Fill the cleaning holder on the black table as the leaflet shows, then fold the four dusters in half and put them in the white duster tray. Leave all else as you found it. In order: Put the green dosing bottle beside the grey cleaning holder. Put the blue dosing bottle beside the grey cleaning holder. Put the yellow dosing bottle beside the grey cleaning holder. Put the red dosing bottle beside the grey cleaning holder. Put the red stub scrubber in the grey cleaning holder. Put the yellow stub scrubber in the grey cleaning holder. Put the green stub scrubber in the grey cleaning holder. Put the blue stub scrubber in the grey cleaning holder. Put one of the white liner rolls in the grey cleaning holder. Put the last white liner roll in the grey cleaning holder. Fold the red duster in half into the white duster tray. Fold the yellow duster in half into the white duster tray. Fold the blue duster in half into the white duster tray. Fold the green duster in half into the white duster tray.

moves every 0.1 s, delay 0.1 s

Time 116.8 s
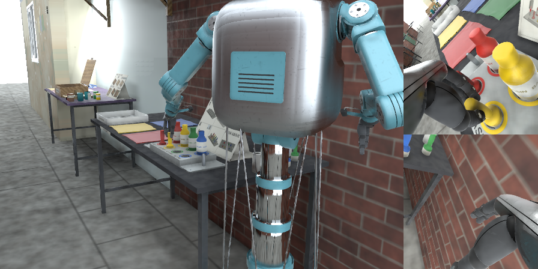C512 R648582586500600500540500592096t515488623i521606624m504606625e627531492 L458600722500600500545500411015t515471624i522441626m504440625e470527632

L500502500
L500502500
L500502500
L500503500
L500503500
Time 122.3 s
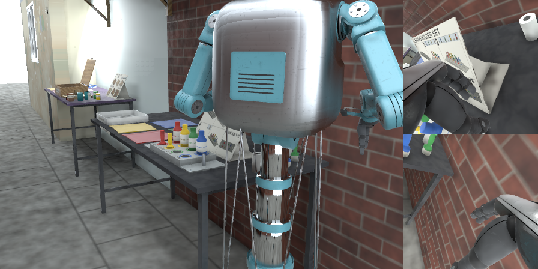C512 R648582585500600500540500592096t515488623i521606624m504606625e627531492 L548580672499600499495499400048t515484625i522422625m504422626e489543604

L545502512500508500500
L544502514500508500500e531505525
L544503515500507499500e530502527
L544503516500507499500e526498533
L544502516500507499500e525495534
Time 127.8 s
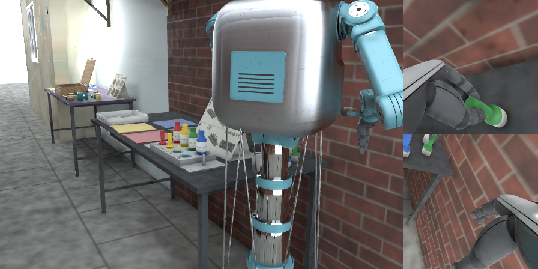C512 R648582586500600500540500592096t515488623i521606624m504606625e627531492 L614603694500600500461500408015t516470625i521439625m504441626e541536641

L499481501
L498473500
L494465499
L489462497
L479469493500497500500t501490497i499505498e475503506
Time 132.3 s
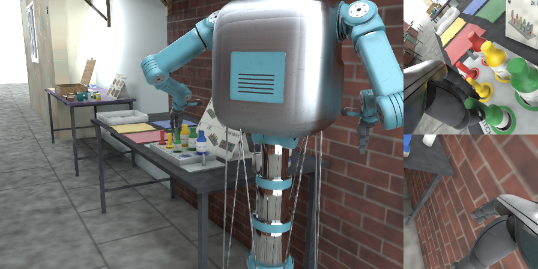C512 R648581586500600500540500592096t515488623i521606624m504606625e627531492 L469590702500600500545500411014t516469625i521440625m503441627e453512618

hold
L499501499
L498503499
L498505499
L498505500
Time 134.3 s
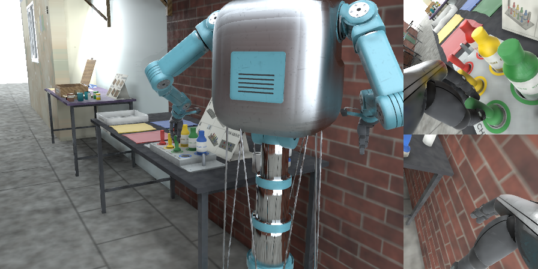C512 R648582586500600500540500592096t515488623i521606624m504606625e627531492 L468600702500600500545500411014t516470625i521440626m504441627e458518618

L500502500
L500502501
L500502500
L500503499
L500500500t501491498
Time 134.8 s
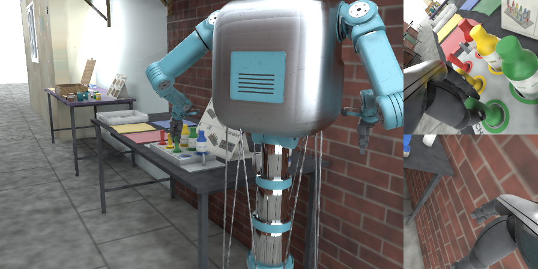C512 R648582585500600500540500592096t515488623i521606624m504606625e627531492 L468601702500600500545500411014t516470625i521440626m504441626e458519618

hold
hold
Li499504498
hold
hold
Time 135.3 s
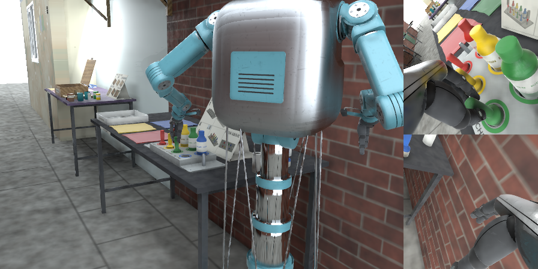C512 R648582586500600500540500592096t515488623i521606624m504606625e627531492 L468601702500600500545500411014t516470625i521440625m504441626e458519618

L499500500t500492498i500504499m500504498
Lt500497500i500502500m500502500
Lt500501500i500499500m500499500
Lt500501500
Lt500502500i500498500m500498500
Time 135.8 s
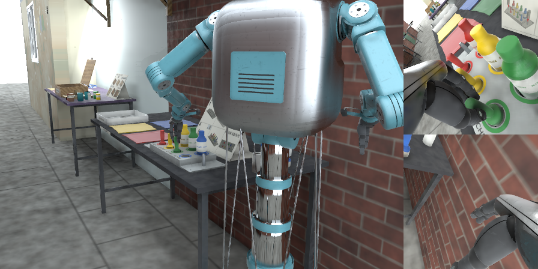C512 R648582585500600500540500592096t515488623i521606624m504606625e627531492 L467601702500600500545500411016t517471625i521439625m504441627e458519618

Lt500502500i500497500m500497500
Lt500505499i500495500m500494499
Lt499509499i500490500m500488499
Lt499512499i500486500m500484499
Lt499508500i500490500m500488500
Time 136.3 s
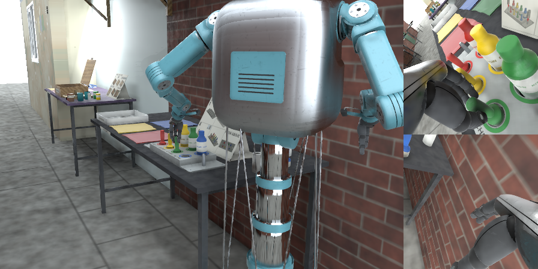C512 R648582586500600500540500592096t515488623i521606624m504606625e627531492 L467601702500600500545500411028t516476625i521433625m504434626e458519618

Li500494500
hold
hold
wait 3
L500494500
L501488499
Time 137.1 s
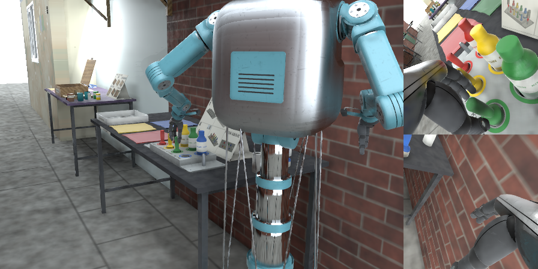C512 R648582586500600500540500592096t515488623i521606624m504606625e627531492 L467601702500600500545500411047t515484624i521422625m504422626e458519618

L501479499
L501471498
L504463496
L508461491
L517472480500503500500e490486484
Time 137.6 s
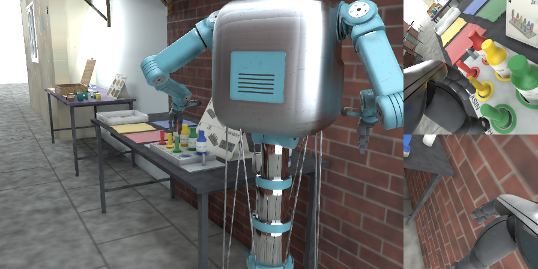C512 R648582586500600500540500592096t515488623i521606624m504606625e627531492 L468588701500600500545500411047t515484625i521422625m504422626e453512616

L525486469500506500500e494492479
L529495464500507500500e498498476
L530499464500506500500e501503476
L531500465499506500500e503505479
L533500467499506500500e503505481
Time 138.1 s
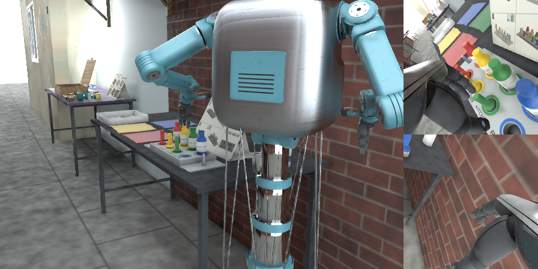C512 R648582585500600500540500592096t515488623i521606624m504606625e626531492 L481580685500600501537501407047t515484625i521422625m504422626e450509604

L537501471500507500500e505507488
L541501476500508500500e507511495
L544501483500510500500e509515503
L545501489499511499500e510517510
L546501493499511499500e513520515
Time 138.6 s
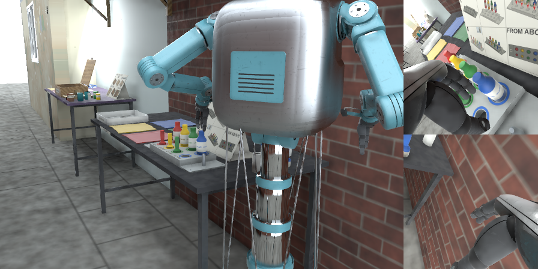C512 R648582585500600500540500592096t515488623i521606624m504606625e626531492 L502580671499600501523501403047t515484625i521422625m504422626e454514599

L547501495500511500500e517522517
L547501496500510500500e521524517
L547501496499510500500
L547502496499511499500
L547501496500511499500
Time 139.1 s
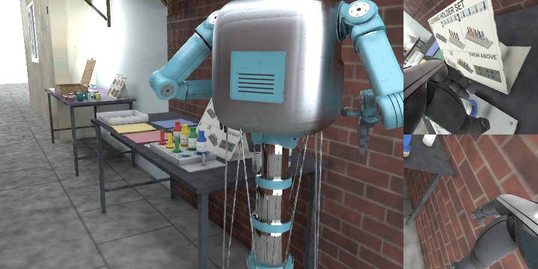C512 R648582585500600500540500592096t515488623i521606624m504606625e626531492 L528580668499600500504500400047t515484625i521422625m504422626e464527608

L547501496500511499500
L547501497500511500500
L547502499500511500500
L548502500500509499500e535516516
L548502501499508499500
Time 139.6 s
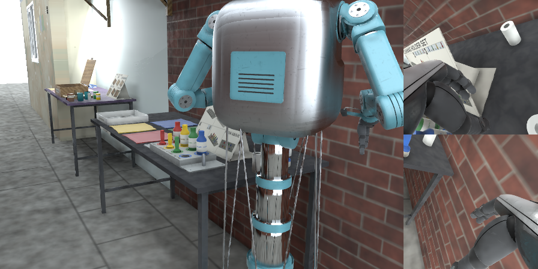C512 R648582586500600500540500592096t515488623i521606624m504606625e626531492 L553581666499600501483501401047t515484625i521422625m504422626e481539615

L547503502499508500500
L547503503500508500500
L547503504500509499500
L546505504500509499500
L544509505500508499500
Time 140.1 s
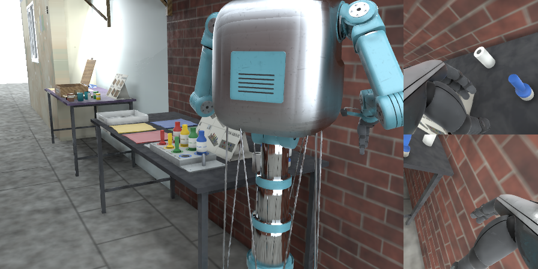C512 R648582586500600500540500592096t515488623i521606624m504606625e626531492 L580583668499600500468500405047t515484625i521422625m504422626e502545622

L537513505
L528516505
L518514503e515499507
L511510502e507498509
L505506501
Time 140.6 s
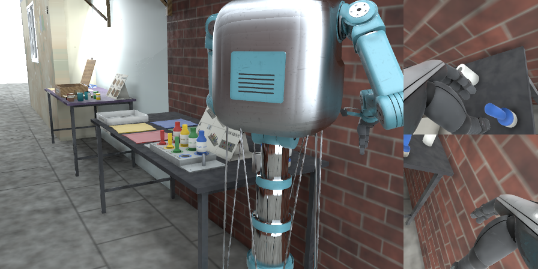C512 R648582585500600500540500592096t515488623i521606624m504606625e626531492 L598590670500600500461500408047t515484625i521422625m504422626e518546626

L501502501500501500500
L500500500
hold
hold
L500502500
L499506500
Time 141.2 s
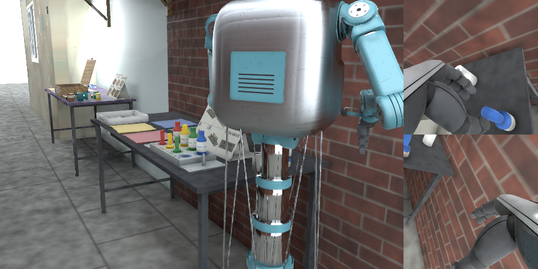C512 R648582586500600500540500592096t515488623i521606624m504606625e627531492 L599591671500600500460500408047t515484625i521422625m504422626e518545628

L499510500
L500513500
L500514500e499499504
L500515500e497497509
L499515501500499499500e499498507
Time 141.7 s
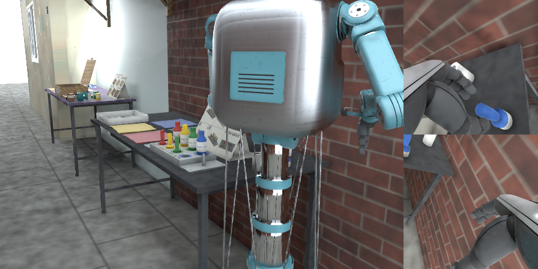C512 R648582585500600500540500592096t515488623i521606624m504606625e627531492 L599597671500600500460500408047t515484625i521422625m504422626e518545628

L500514501
L500511500
L500507499
hold
hold
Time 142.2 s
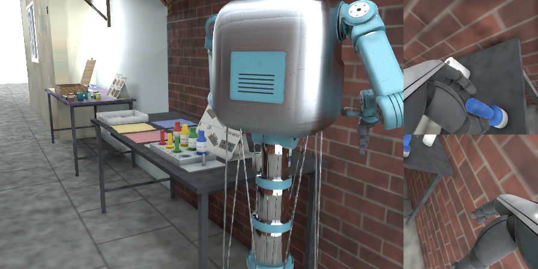C512 R648582586500600500540500592096t515488623i521606624m504606625e627531492 L599603671500600500461500408047t515484625i521422625m504422626e518545629

hold
Lt500493500i500505500m500506500
hold
Li500505500m500506500
Lt500495500i500505500m500506500
Lt500496500i500505500m500506500
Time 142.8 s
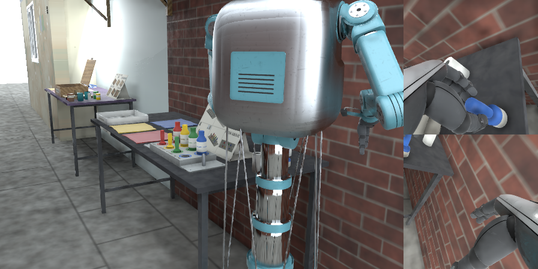C512 R648582586500600500540500592096t515488623i521606624m504606625e627531492 L599603671500600500461500408035t515478625i521427625m504428626e518545629

Lt500496500i500505500m500506500
Lt500495500i500505500m500506500
Lt500495500i500505500m500506500
Lt500495500i500505500m500506500
Lt500495500i500505500m500506500
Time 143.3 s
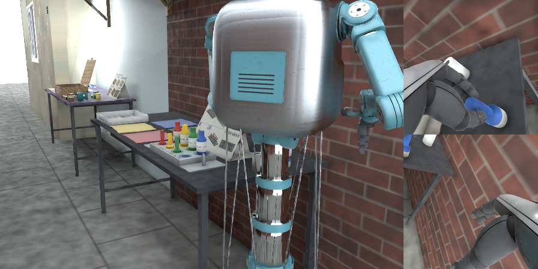C512 R648582586500600500540500592096t515488623i521606624m504606625e627531492 L599603671500600500461500408019t516471625i521435625m504438626e518545629

Lt499500500i500505500m500506500
Lt500498499i500501500m500502499
Lt500494498i500502499m500502498
Lt501488497i500503498m501502498
Lt500488497i500505498m501503498
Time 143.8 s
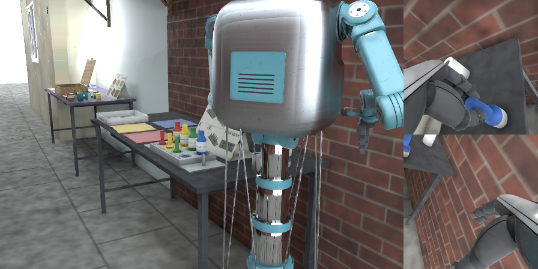C512 R648582586500600500540500592096t515488623i521606624m504606625e627531492 L599603671500600500461500408016t516470624i521438625m504440626e518545629

hold
Lt500491498m500505499
hold
Lm500505498
hold
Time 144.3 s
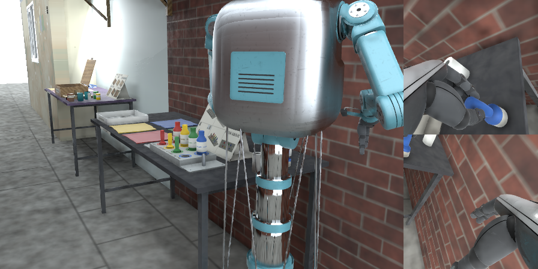C512 R648582586500600500540500592096t515488623i521606624m504606625e627531492 L599603671500600500461500408015t515469625i522438625m504440626e518545629

hold
L500495500
L499489501
L499481501
L498474501
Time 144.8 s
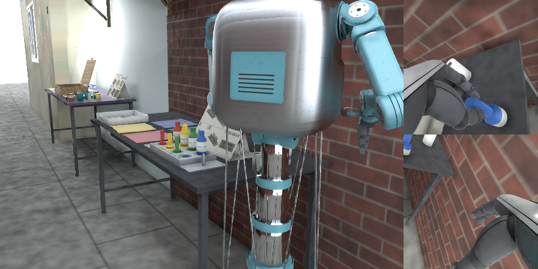C512 R648582586500600500540500592096t515488623i521606624m504606625e627531492 L598600671500600500461500408014t515469625i522439625m504440626e518545629

L495467501
L490463502
L480468502500497501500
L470476502500494501500e478497502
L463485501500492500500e471497499
